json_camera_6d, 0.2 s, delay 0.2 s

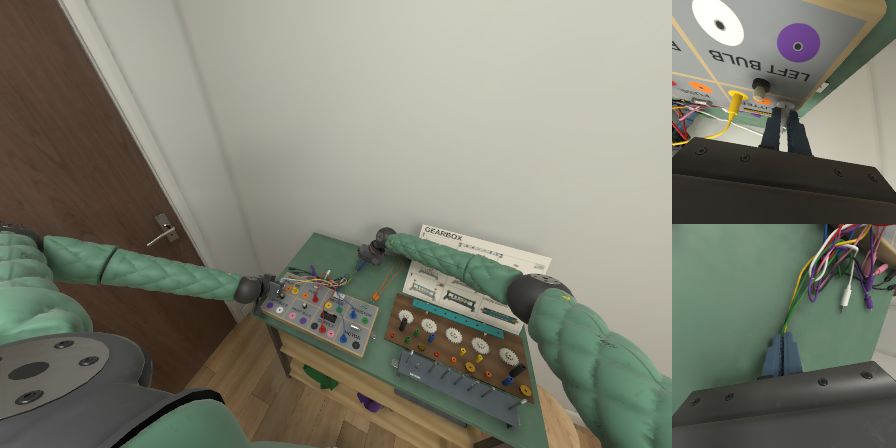R 105 201 1032, -50 69 52, -87 -40 -30, 3. L -232 248 924, 28 17 94, -91 -26 32, 11. Camera 828, 0 -78 -63
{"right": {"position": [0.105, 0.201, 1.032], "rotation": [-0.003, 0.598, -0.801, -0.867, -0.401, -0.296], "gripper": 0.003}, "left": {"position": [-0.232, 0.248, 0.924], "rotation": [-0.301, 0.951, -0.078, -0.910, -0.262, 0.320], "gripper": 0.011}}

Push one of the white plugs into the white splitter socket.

{"right": {"position": [0.105, 0.201, 1.031], "rotation": [-0.002, 0.598, -0.801, -0.867, -0.400, -0.297], "gripper": 0.000}, "left": {"position": [-0.231, 0.260, 0.933], "rotation": [-0.298, 0.951, -0.076, -0.911, -0.259, 0.322], "gripper": 0.000}}
